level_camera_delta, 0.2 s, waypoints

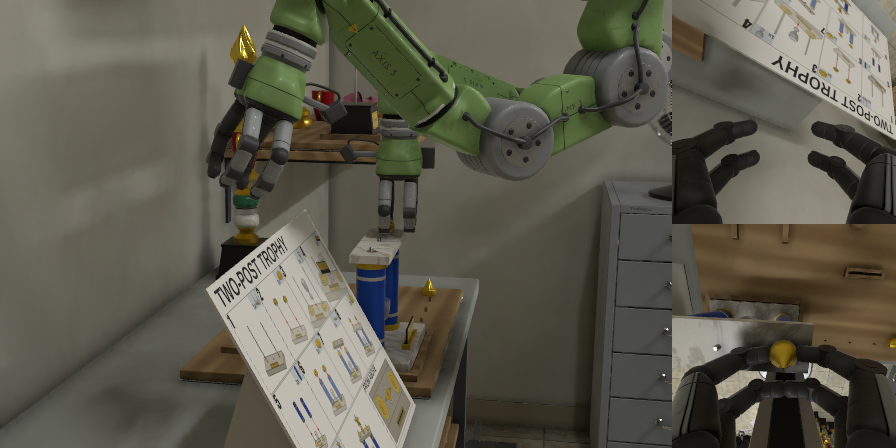R 96 323 1558, 0 100 0, 11 0 99, 20, tips 18 -18 130, 18 18 130, -18 6 124, -18 -6 125. L -116 187 1163, -38 92 -12, 31 1 -95, 54, tips 18 35 134, 18 -35 134, -18 -34 134, -18 35 134. Base. Camera 1270, 0 19 98, 100 0 0

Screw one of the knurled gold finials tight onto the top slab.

R490500488500606500485t500517490i500476486m500489494r500510495 L500500501500500500501t500500500i500500500m500500500r500500500 B500500500
